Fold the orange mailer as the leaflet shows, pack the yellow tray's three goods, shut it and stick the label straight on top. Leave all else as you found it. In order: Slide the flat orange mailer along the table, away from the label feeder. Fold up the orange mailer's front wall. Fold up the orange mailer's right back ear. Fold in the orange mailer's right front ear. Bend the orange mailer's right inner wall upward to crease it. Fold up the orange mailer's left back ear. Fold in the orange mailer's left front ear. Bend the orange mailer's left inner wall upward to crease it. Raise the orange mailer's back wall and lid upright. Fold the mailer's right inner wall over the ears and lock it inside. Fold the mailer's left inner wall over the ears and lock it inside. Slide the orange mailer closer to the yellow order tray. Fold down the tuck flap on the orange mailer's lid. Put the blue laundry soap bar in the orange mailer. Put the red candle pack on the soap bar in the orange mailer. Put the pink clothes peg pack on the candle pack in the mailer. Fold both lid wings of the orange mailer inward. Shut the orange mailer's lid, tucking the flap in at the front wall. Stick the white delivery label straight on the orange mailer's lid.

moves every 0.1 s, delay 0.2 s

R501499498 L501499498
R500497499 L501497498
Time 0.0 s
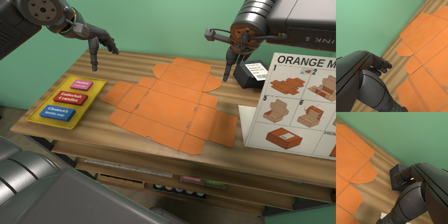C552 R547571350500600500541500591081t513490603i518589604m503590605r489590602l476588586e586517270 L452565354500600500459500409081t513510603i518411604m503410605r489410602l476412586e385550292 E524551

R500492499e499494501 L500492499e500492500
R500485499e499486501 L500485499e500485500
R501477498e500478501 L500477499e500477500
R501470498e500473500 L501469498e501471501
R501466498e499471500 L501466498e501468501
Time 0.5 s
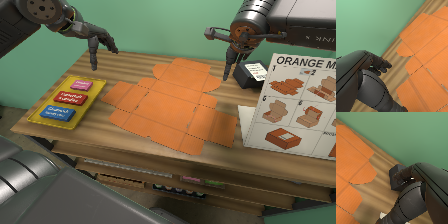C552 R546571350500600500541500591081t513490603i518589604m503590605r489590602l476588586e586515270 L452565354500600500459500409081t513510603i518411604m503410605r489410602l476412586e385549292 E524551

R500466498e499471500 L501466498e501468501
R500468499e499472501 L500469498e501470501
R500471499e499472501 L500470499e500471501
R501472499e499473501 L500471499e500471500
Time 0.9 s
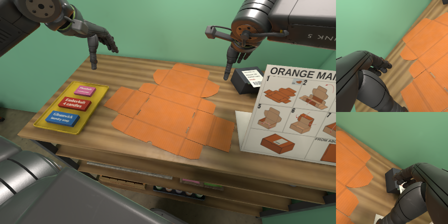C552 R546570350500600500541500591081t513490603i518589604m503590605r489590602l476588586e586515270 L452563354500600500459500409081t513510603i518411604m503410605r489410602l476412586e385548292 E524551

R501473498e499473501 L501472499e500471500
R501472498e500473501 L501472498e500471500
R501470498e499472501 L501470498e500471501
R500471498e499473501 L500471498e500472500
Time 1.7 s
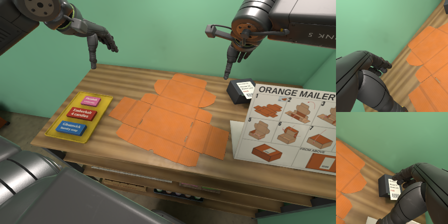C552 R546570350500600500541500591081t513490603i518589604m503590605r489590602l476588586e586515270 L452563354500600500459500409081t513510603i518411604m503410605r489410602l476412586e385548292 E524551

hold
hold
hold
hold
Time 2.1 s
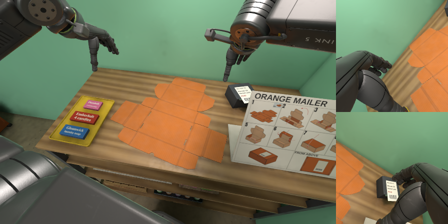C552 R547572350500600500541500591081t513490603i518589604m503590605r489590602l476588586e586517270 L452565354500600500459500409081t513510603i518411604m503410605r489410602l476412586e385550292 E524551

hold
B498502504
B489510517
B477520535
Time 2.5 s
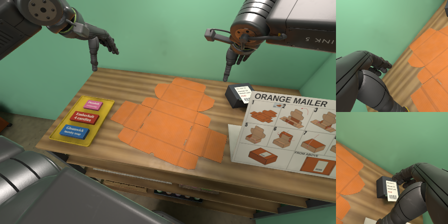C552 R546572350500600500541500591081t513490603i518589604m503590605r489590602l476588586e586517270 L452565354500600500459500409081t513510603i518411604m503410605r489410602l476412586e385550292 E524551

L494499496 B465528551
B460532560
B460533560
B466528552
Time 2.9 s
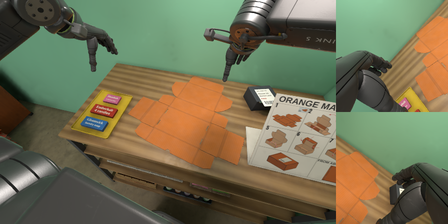C552 R546571349500600500541500591081t513490603i518589604m503590605r489590602l476588586e585516269 L451565353500600500459500409081t513510603i518411604m503410605r489410602l476412586e384551290 E524551

B476520536
B489508516
hold
hold
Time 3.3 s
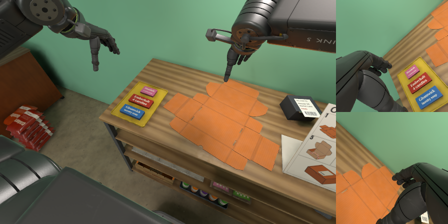C552 R548571350501600500541500591081t513490603i518589604m503590605r489590602l476588586e590517271 L454565354501600500459500409081t513510603i518411604m503410605r489410602l476412586e389549294 E524551

hold
hold
hold
hold
